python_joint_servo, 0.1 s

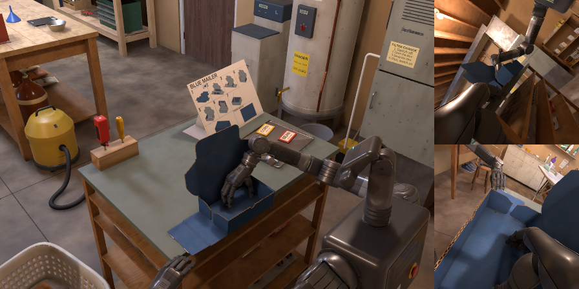R joints 76 21 -51 78 87 -85 -26, 539 -33 879, -16 3 -99, 22 97 0, 85, tips 15 -3 124, 21 97 126, 4 97 125, -13 97 122, -26 87 109. L joints 31 68 -34 79 157 -72 -111, 455 328 811, 28 -66 -70, -5 72 -69, 96, tips 15 12 123, 21 -106 124, 4 -106 125, -13 -107 122, -28 -105 102. Torso joints 193. Base. Camera -187 827 1874, 59 -59 -55, -70 -71 2
right.servo_j([1.333, 0.367, -0.890, 1.354, 1.526, -1.488, -0.457])
right.gripper.move(0.085)
right.move_thumb(0.015, -0.003, 0.124)
right.move_index(0.021, 0.097, 0.126)
right.move_middle(0.004, 0.097, 0.125)
right.move_ring(-0.013, 0.097, 0.122)
right.move_little(-0.026, 0.087, 0.109)
left.servo_j([0.535, 1.195, -0.585, 1.385, 2.744, -1.261, -1.934])
left.gripper.move(0.096)
left.move_thumb(0.015, 0.012, 0.123)
left.move_index(0.021, -0.106, 0.124)
left.move_middle(0.004, -0.106, 0.125)
left.move_ring(-0.013, -0.107, 0.122)
left.move_little(-0.028, -0.105, 0.102)
torso.move(0.193)
base.move(0.000, 0.000, 0.000)

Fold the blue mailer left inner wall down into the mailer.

right.servo_j([1.335, 0.344, -0.918, 1.308, 1.526, -1.521, -0.459])
right.gripper.move(0.090)
right.move_thumb(0.015, -0.003, 0.125)
right.move_index(0.021, 0.096, 0.126)
right.move_middle(0.006, 0.108, 0.126)
right.move_little(-0.026, 0.089, 0.108)
left.servo_j([0.534, 1.189, -0.579, 1.402, 2.735, -1.244, -1.922])
left.move_thumb(0.016, 0.012, 0.123)
left.move_index(0.021, -0.107, 0.124)
left.move_ring(-0.013, -0.106, 0.122)
left.move_little(-0.028, -0.104, 0.103)
torso.move(0.192)
